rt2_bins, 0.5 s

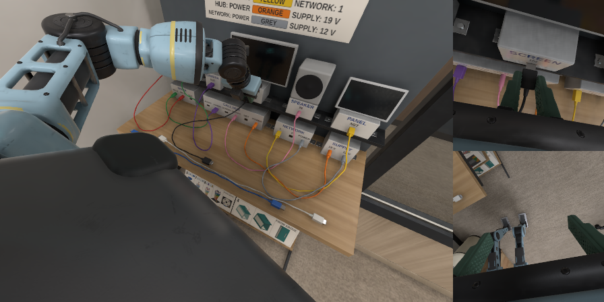R 433 -276 306, 0 0 -100, 0 -100 0, 110. L 623 391 140, 54 13 -83, 25 -97 0, 21. Base. Head 44 50. Camera 174 54 512, 46 45 -77, 70 -71 0

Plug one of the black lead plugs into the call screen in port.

0 128 128 128 128 128 128 0 135 129 128 128 127 127 255 128 128 128 128 128
